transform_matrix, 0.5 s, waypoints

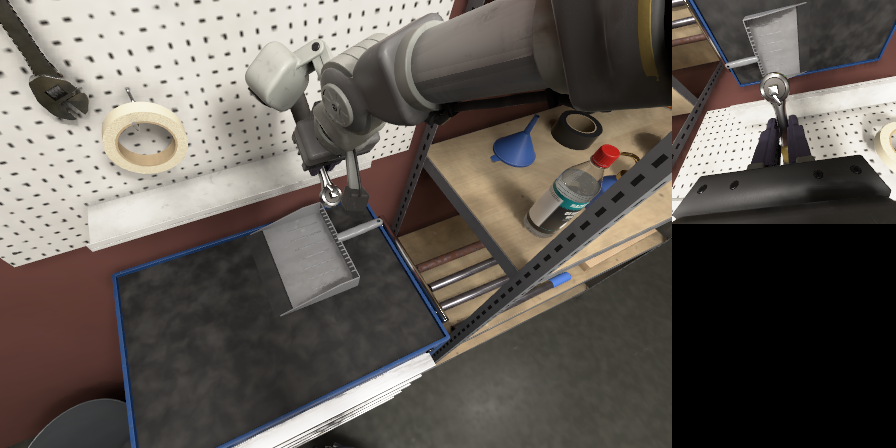R 466 374 1376, 32 32 -89, -71 71 0, 15. Camera 116 238 1766, 54 16 -83, 35 -93 5
matrix: -0.627 -0.709 0.322 0.466 -0.631 0.705 0.324 0.374 -0.457 0.000 -0.889 1.376; gripper: 0.015

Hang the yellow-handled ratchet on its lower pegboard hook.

matrix: -0.463 -0.739 0.489 0.488 -0.557 0.672 0.488 0.385 -0.689 -0.047 -0.723 1.343; gripper: 0.000
